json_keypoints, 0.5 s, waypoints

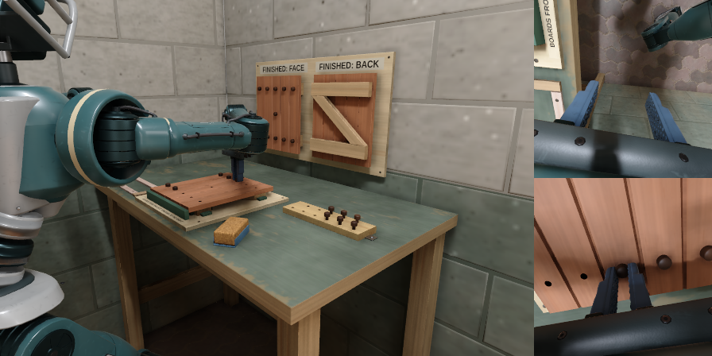R 572 -236 59, 0 0 -100, 50 87 0, 14. L 302 104 116, 1 0 -100, -80 61 -1, 61. Base. Camera -481 -709 361, 91 32 -26, 33 -94 -1
{"right": {"points": [571.9, -235.5, 178.7, 563.6, -250.4, 58.7, 580.9, -220.6, 58.8]}, "left": {"points": [300.4, 103.5, 235.9, 269.6, 128.4, 115.7, 333.7, 79.5, 116.2]}, "base": [0.0, 0.0, 0.000]}

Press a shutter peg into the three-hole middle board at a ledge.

{"right": {"points": [572.3, -235.7, 175.7, 559.1, -258.5, 55.8, 585.3, -213.1, 55.7]}, "left": {"points": [302.3, 103.0, 235.4, 271.3, 128.0, 115.3, 335.4, 79.1, 115.5]}, "base": [0.1, 0.0, 0.000]}
